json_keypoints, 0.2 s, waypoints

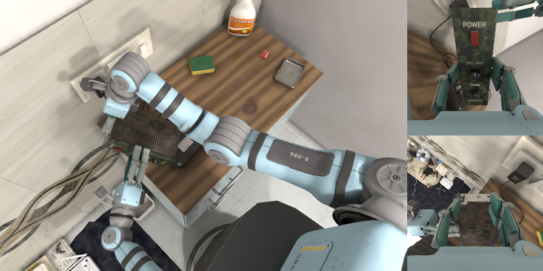R 624 -90 281, 35 22 -91, 49 -87 -2, 61. L 537 -65 172, 50 -87 -2, -46 -28 85, 65. Camera 247 53 952, 20 -34 -92, -80 -59 4
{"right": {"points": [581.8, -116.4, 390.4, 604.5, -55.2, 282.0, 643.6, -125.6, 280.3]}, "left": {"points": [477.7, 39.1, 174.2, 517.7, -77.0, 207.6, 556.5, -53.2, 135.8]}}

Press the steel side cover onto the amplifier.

{"right": {"points": [589.0, -105.8, 390.6, 620.4, -57.0, 282.6, 645.3, -101.2, 281.7]}, "left": {"points": [475.8, 39.3, 174.8, 517.6, -74.8, 207.3, 552.7, -55.1, 143.1]}}
